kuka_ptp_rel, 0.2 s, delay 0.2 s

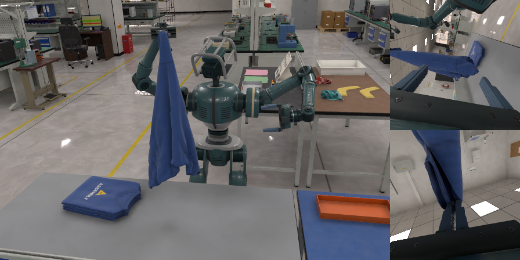R joints 129 28 -48 76 59 -80 31, 484 -158 1669, 96 27 1, -27 96 0, 5. L joints 13 123 -31 115 25 76 155, 328 276 1239, 11 -99 -11, 0 11 -99, 110. Torso joints 445. Base. Camera 1876 243 1875, -89 -18 -41, -18 98 -4

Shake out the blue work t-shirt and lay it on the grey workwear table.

R: PTP_REL {A1 1.66, A2 -1.64, A3 0.21, A4 -3.69, A5 -0.30, A6 0.84, A7 -1.69}
R: GRIP(6.9)
L: PTP_REL {A1 0.05, A2 0.06, A3 0.03, A4 0.00, A5 0.05, A6 0.03, A7 0.06}
